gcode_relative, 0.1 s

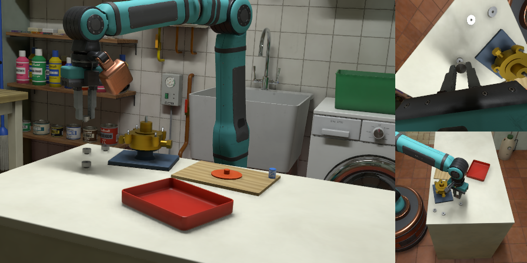R 653 -108 131, -1 0 -100, -96 29 1, 22. Camera 1495 763 351, -83 -52 -21, -54 84 6

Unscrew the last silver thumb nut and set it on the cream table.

G91 G1 X6.3 Y-7.5 Z-14.7 A0.3 B0.1 C-11.7 S0.0
